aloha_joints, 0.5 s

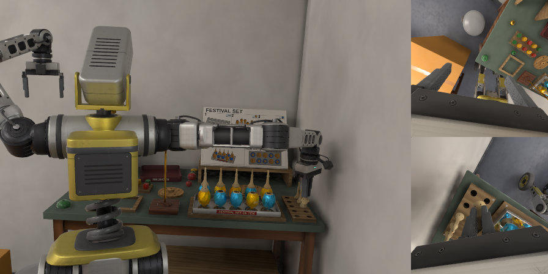R joints 82 125 -94 75 -83 81 -79, 60 -712 105, 0 0 -100, -47 88 0, 10. L joints 139 37 -109 78 -54 110 -140, 430 223 423, 0 0 -100, -2 -100 0, 110. Torso joints 383. Base. Camera -972 -19 547, 94 -27 -20, -27 -96 4
[2.430, 0.642, -1.897, 1.359, -0.950, 1.920, -2.443, 1.00, 1.425, 2.182, -1.645, 1.303, -1.442, 1.405, -1.380, 0.09, 0.383, 0.000, 0.000, 0.000]

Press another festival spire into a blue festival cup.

[2.430, 0.642, -1.897, 1.359, -0.950, 1.919, -2.442, 1.00, 1.370, 2.331, -1.463, 1.781, -1.444, 1.506, -1.033, 0.00, 0.384, 0.000, 0.000, 0.000]
